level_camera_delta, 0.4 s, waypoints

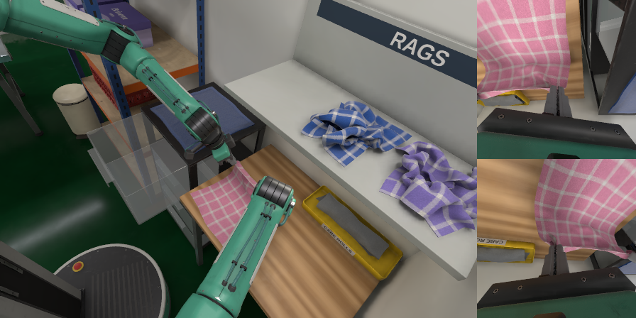R 166 646 387, 21 88 43, -90 0 43, 2. L 40 649 549, 48 87 13, -26 0 96, 2. Base. Camera 1575, 7 76 65, 100 -9 0

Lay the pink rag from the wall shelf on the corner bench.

R396576430487512508501 L407574440499500502501 B500500500
